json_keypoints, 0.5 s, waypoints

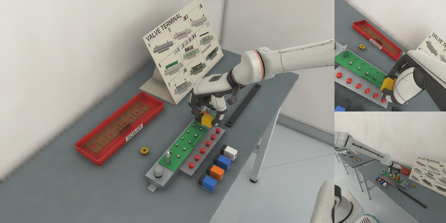R 595 -94 924, -2 0 -100, 100 -7 -2, 27, tips 22 33 176, 22 100 178, 9 63 89, -14 59 80, -31 59 72. Base. Camera 306 631 1695, 38 -61 -69, -86 -51 -1
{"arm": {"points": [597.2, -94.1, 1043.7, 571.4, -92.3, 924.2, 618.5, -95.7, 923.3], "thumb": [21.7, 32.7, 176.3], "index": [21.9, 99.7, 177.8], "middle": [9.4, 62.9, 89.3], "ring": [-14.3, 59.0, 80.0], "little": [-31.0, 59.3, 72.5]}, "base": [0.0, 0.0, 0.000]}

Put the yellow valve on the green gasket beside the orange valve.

{"arm": {"points": [626.2, -93.3, 1032.4, 609.8, -92.1, 912.5, 642.3, -94.5, 912.4], "thumb": [23.6, 56.3, 171.0], "index": [24.7, 76.7, 171.8], "middle": [9.4, 64.0, 89.2], "ring": [-14.3, 60.4, 79.8], "little": [-30.7, 59.8, 72.1]}, "base": [0.0, 0.1, 0.000]}
